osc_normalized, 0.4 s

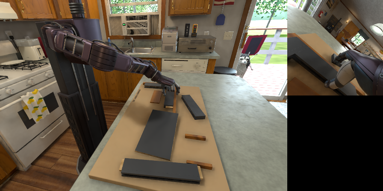R 538 92 46, 25 7 -97, 93 26 26, 56, tips 12 4 104, 20 72 105, 5 72 106, -8 34 55, -18 33 50. Base. Camera 730 -560 400, -43 77 -48, 88 47 -3

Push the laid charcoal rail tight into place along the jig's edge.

[-0.057, -0.044, 0.146, -0.010, 0.013, -0.012, -0.17, 0.005, 0.009, -0.004, 0.000, 0.000, 0.000, 0.000, 0.000, 0.000, 0.000, 0.000, 0.000, 0.000, 0.000, 0.000, 0.000, 0.000, 0.000]
